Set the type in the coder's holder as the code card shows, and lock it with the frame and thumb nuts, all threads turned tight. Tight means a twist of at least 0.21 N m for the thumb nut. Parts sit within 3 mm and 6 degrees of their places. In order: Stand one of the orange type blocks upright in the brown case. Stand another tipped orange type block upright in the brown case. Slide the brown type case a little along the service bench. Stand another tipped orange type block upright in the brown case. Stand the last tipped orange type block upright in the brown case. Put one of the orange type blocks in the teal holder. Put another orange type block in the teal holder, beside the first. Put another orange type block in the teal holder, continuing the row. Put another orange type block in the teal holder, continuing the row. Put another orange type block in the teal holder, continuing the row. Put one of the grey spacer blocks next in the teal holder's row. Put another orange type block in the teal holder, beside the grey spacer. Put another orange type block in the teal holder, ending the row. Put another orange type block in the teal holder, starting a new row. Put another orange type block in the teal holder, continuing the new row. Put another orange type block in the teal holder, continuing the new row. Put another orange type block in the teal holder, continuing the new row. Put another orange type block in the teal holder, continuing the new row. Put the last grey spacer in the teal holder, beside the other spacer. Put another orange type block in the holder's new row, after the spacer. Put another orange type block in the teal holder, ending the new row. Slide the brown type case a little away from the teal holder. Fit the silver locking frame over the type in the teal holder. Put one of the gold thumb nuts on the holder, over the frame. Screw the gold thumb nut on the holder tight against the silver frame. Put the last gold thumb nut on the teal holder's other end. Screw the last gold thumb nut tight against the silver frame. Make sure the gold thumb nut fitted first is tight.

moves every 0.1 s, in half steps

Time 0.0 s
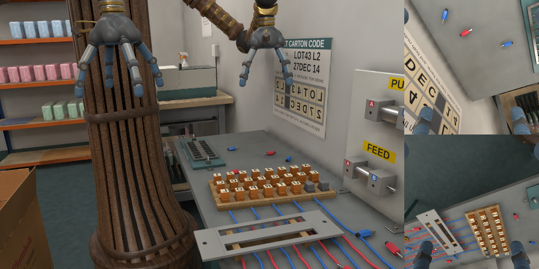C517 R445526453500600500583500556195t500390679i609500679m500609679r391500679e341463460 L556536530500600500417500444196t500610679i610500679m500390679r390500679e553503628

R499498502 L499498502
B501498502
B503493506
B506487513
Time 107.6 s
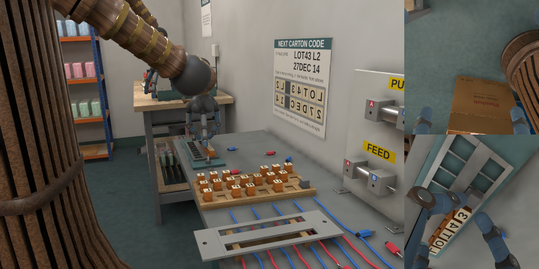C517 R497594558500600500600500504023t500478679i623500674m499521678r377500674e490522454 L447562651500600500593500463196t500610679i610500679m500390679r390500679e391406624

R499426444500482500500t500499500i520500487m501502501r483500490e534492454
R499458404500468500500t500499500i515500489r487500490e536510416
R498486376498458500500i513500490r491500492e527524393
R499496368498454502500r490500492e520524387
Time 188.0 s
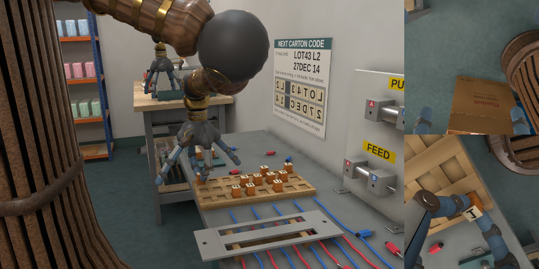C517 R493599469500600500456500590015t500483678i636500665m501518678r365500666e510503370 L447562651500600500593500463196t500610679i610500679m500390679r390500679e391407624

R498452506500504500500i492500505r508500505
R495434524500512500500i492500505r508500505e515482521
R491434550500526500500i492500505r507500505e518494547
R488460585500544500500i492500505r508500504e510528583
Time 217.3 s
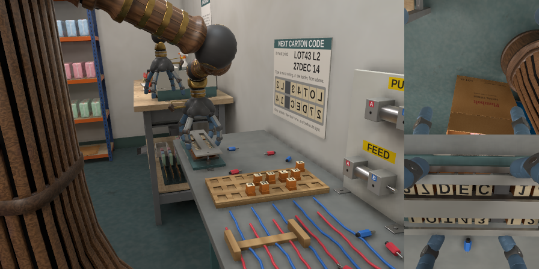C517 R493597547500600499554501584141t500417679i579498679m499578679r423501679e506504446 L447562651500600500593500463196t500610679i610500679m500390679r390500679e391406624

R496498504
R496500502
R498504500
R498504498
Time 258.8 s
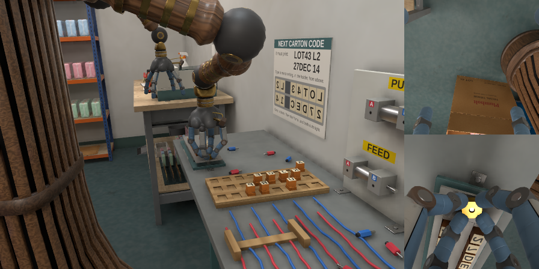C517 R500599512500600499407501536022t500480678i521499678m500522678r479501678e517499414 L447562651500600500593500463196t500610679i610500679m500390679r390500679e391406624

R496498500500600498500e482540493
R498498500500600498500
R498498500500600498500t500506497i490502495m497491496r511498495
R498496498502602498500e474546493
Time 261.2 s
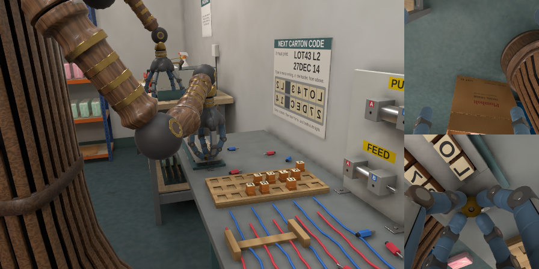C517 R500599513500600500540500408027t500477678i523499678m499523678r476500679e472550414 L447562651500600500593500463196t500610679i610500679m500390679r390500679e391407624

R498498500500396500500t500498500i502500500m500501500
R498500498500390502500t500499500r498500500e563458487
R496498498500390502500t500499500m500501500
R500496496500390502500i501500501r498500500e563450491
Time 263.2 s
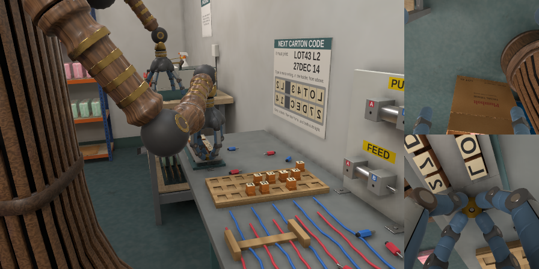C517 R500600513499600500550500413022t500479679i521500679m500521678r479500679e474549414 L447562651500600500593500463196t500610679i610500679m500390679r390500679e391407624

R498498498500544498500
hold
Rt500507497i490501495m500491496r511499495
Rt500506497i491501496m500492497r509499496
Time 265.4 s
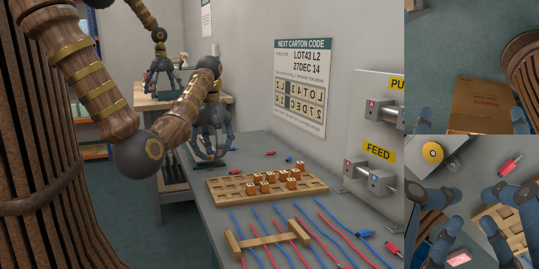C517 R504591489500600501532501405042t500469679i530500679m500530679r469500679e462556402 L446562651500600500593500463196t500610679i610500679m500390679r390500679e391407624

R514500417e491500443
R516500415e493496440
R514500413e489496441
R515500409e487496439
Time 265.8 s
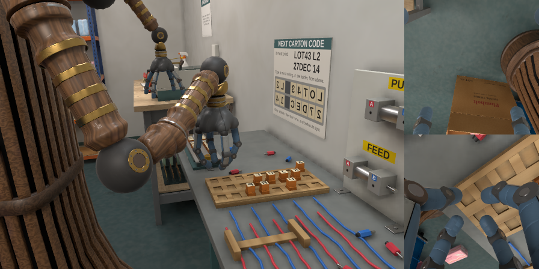C517 R508591471501600501532501405042t500469679i530500679m500530679r469500679e458557388 L447562651500600500593500463196t500610679i610500679m500390679r390500679e391407625

R517500405e504482422
R517500403e525460397
R519500395e528448385
R520500387e503458398
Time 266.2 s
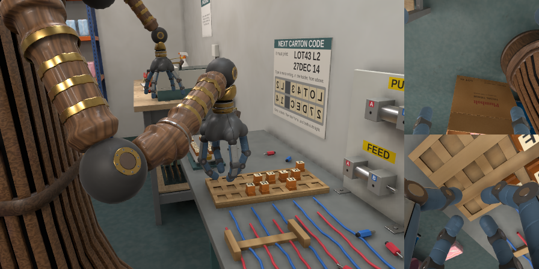C517 R512591449501600500532500405042t500469679i530500679m500530679r469500679e459550366 L447562651500600500593500463196t500610679i610500679m500390679r390500679e391407625

R520500379e476470413
R522498373e464472418
R523498369e462468420
R523500369e462466426
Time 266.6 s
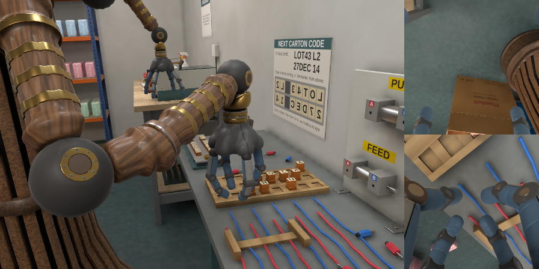C517 R517591422500600500532500405042t500469679i530500679m500530679r469500679e451543347 L446562651500600500593500463196t500610679i610500679m500390679r390500679e391407625

R525500369e459466432
R525500367e461464436
R523500369e463464440
R523498369e465464448
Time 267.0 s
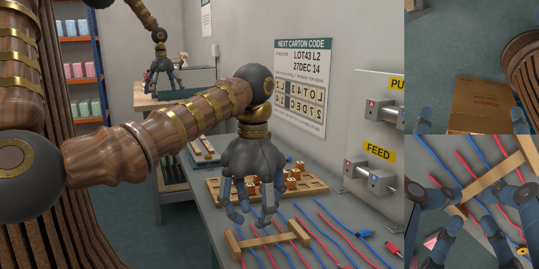C517 R523592393500600500532500405042t500469679i530500679m500530679r469500679e441535332 L447562651500600500593500463196t500610679i610500679m500390679r390500679e391407625

R523498369e466464452
R523498369e472464457
R523500371e476466461
R523500371500502500500e480466465
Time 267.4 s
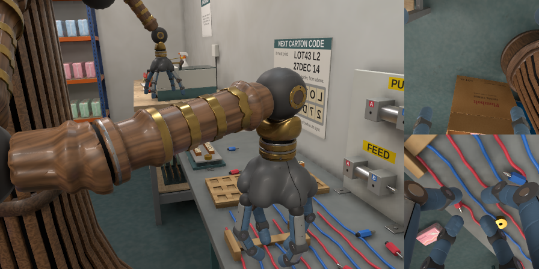C517 R528592365500600500532500405042t500469679i530500679m500530679r469500679e434527322 L447562651500600500593500463196t500610679i610500679m500390679r390500679e391407625

R522500375e486466469
R520502383e491470476
R514514417e495484488
R506528454
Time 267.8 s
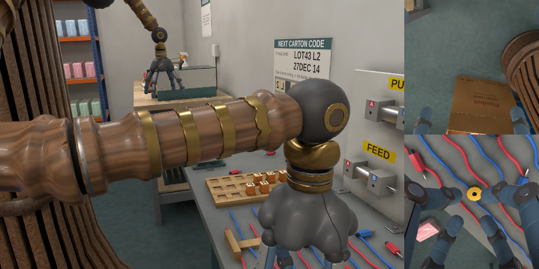C517 R532594343499600501532501405042t500469679i530500679m500530679r469500679e432521317 L447562651500600500593500463196t500610679i610500679m500390679r390500679e391407625

R501524484
hold
hold
hold
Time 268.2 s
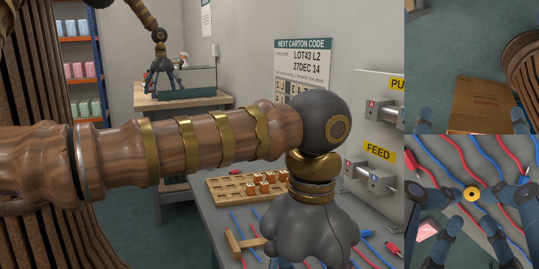C517 R532596342500600500532500405042t500469679i530500679m500530679r469500679e432522317 L447562651500600500593500463196t500610679i610500679m500390679r390500679e391407625

R498500498
hold
R498502500
hold
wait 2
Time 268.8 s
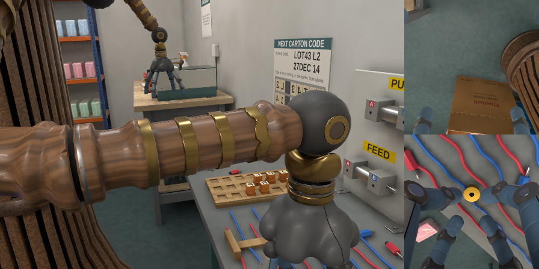C517 R533596342500600500531500405042t500469679i530500679m500530679r469500679e432522317 L447562651500600500593500463196t500610679i610500679m500390679r390500679e391407625

R498512500
R498528500
R498536500
R498536502
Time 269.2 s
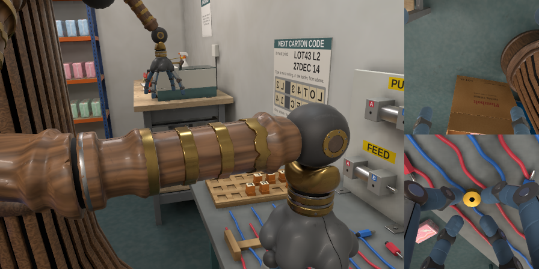C517 R532602342499600500531500405042t500469679i530500679m500530679r469500679e431524319 L447562651500600500593500463196t500610679i610500679m500390679r390500679e391407625

R498534500e502508506
R498526500
R498514498
hold
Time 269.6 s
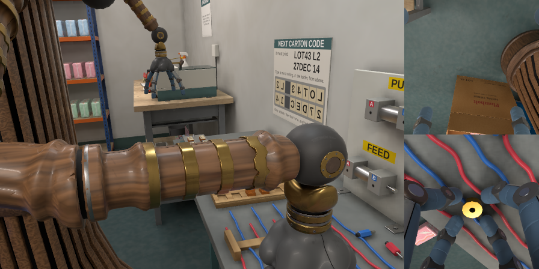C517 R533607343500600500531500405042t500469679i530500679m500530679r469500679e432526320 L447562651500600500593500463196t500610679i610500679m500390679r390500679e391407625

hold
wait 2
Rt500503500i497500500m500497500r503500500
Rt500505500i495500500m500495500r505500500
Rt500505500m500495500r505500500
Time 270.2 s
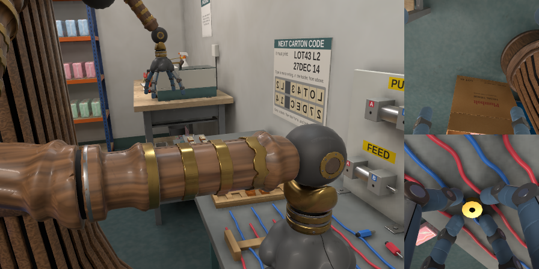C517 R532607342500600500531500405037t500472679i528500679m500528679r472500679e431526320 L447562651500600500593500463196t500610679i610500679m500390679r390500679e391407625

Rt500505500i495500500m500495500r505500500
Rt500505500i495500500m500495500r505500500
Rt500505500i495500500m500495500r506500500
Rt500505500i495500500m500495500r506500500
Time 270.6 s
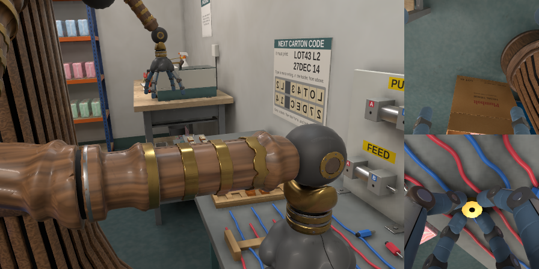C517 R532607342500600500531500405025t500478679i523500679m500523679r477500679e431526320 L447562651500600500593500463196t500610679i610500679m500390679r390500679e391407625

Rt500501500i499500500m500499500r506500500
Rt500503498i495500497m500495497r505500497
Rt500506496i491500494m500490494r509500494
R498498500i490500495
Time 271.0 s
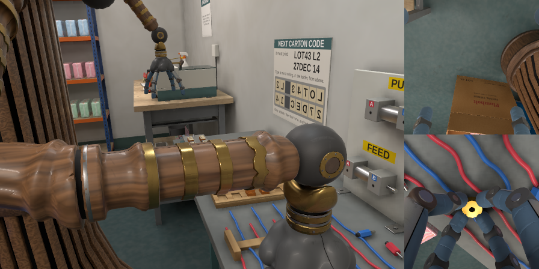C517 R532607342500600500531500405023t500479679i522500679m500522679r479500679e431526320 L447562651500600500593500463196t500610679i610500679m500390679r390500679e391407625

R498478500i491500496m500492496
R498454500500498500500
R498432504500496500500i491501496m499492496e505474480
R495420514500490500500m499491496e507470478
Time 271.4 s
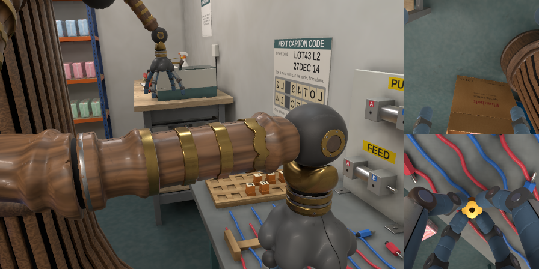C517 R532598343500600500533500406022t500479678i522500679m501521679r480500679e431523318 L447562651500600500593500463196t500610679i610500679m500390679r390500679e391407625

R489432552500464500500t500506497i490501495r509500495e513470481
R481456589500438500500t500507497i489501495m500489495r511500495e523472485
R476478613500422502500t500507496i488500494m500488494r511500494e535476490
R474492625502416502500e546480496
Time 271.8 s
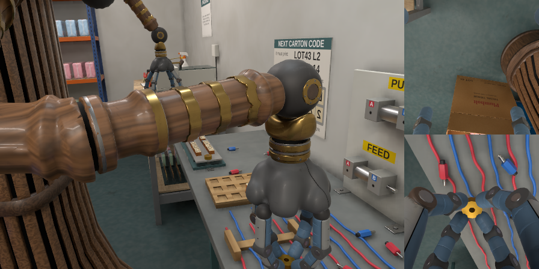C517 R529588360500600499568499427022t500480678i521500679m500521679r479500679e436517314 L446562651500600500593500463196t500610679i610500679m500390679r390500679e391407625

R473498629502414502500e556480501
R471500629502412502500e566480507
R472498627502412500500e575480514
R474498627502412500500e585480520
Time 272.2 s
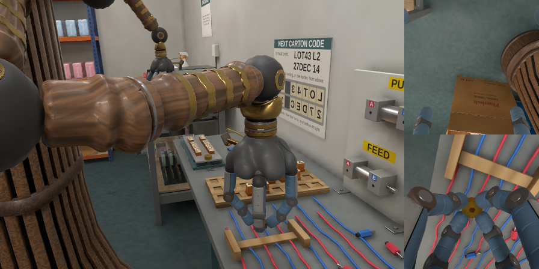C517 R523588389500600499599500485022t500480678i521500679m500521679r480500678e450512316 L447562651500600500593500463196t500610679i610500679m500390679r390500679e391407625

R474498627502412502500e595480531
R472498627502414502500e600482543
R472498627502414500500e601484553
R472496627502414500500e603484563
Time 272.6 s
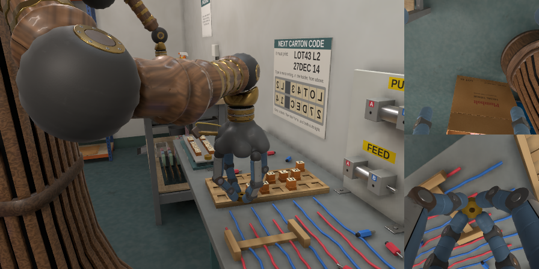C517 R518587417500600499587500550022t500480678i521500679m500521679r480500678e472508325 L447562651500600500593500463196t500610679i610500679m500390679r390500679e391407625

R472496625502414500500e604482577
R474498625502414500500e602482587
R474498625502414500500e599482599
R472498625502414500500e593480609
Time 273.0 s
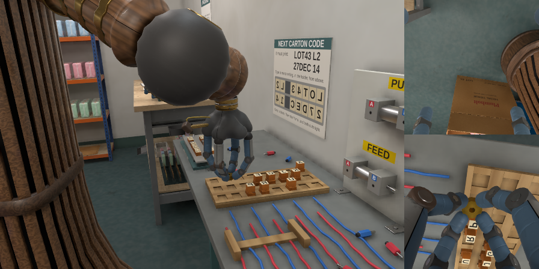C517 R512587446500600499537501593022t500480678i521500679m500521679r480500678e495504344 L447562651500600500593500463196t500610679i610500679m500390679r390500679e391407625

R472496625502414500500
R474496625502414500500
R472496625502414500500
R472496625502414500500e557472635
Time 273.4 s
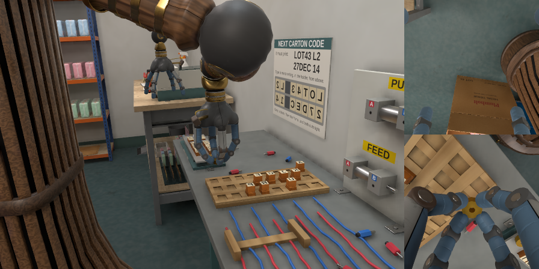C517 R506587474500600499471501596022t500480678i521500679m500521679r480500678e512499372 L447562651500600500593500463196t500610679i610500679m500390679r390500679e391407625

R472496625502414500500e547468639
R474496625502414500500e535468640
R474496625502412500500i488501494m499488494r511499495
R474496625502412500500
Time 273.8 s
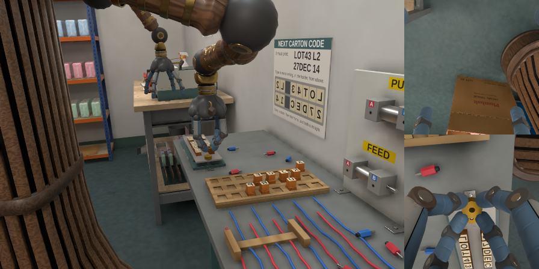C517 R501587502500600499417501556022t500480678i521500679m500521679r480500678e520492404 L447562651500600500593500463196t500610679i610500679m500390679r390500679e391407624

R474496625502414500500
R474496625504414500500e489478632
R474494623504414500500e481474629
R474496623502414500500e469480629
